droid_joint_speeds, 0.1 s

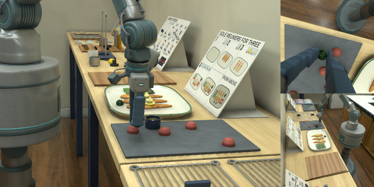R joints 56 43 105 6 36 -53, 340 -426 62, 1 9 -100, 13 99 9, 23. Torso joints 261. Base. Camera 9 -1530 430, 29 93 -25, 96 -29 3

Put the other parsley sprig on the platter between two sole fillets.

[-0.38, -0.28, 0.66, 0.14, -0.40, 0.24, 0.77, 0.000, 0.000, 0.000, 0.00]
